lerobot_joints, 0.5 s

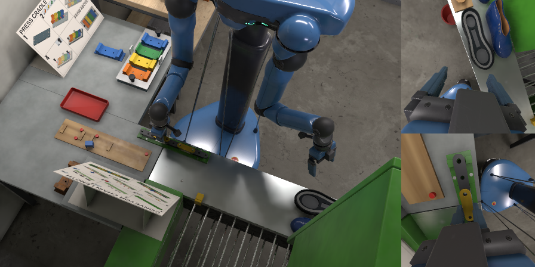R joints -15 -7 117 0 -111 96, 374 -137 58, 0 0 -100, -99 -16 0, 24. L joints 69 -9 143 0 -113 0, 195 511 195, 13 35 -93, 93 -36 0, 94. Torso joints 655. Base. Camera 930 333 1589, -39 -20 -90, -51 86 4
{"right_j1.pos": -14.9, "right_j2.pos": -6.8, "right_j3.pos": 117.4, "right_j4.pos": 0.2, "right_j5.pos": -110.7, "right_j6.pos": 95.5, "right_grip.pos": 25, "left_j1.pos": 68.5, "left_j2.pos": -8.6, "left_j3.pos": 143.3, "left_j4.pos": -0.4, "left_j5.pos": -113.0, "left_j6.pos": 0.0, "left_grip.pos": 100, "t1.pos": 654.8, "forward.pos": 0.0, "left.pos": 0.0, "turn_left.pos": 0.0}

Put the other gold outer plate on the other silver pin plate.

{"right_j1.pos": -14.9, "right_j2.pos": -7.3, "right_j3.pos": 115.9, "right_j4.pos": 0.2, "right_j5.pos": -108.7, "right_j6.pos": 95.6, "right_grip.pos": 0, "left_j1.pos": 68.5, "left_j2.pos": -8.6, "left_j3.pos": 143.3, "left_j4.pos": -0.4, "left_j5.pos": -112.9, "left_j6.pos": 0.0, "left_grip.pos": 100, "t1.pos": 654.8, "forward.pos": -0.1, "left.pos": -0.1, "turn_left.pos": 0.0}
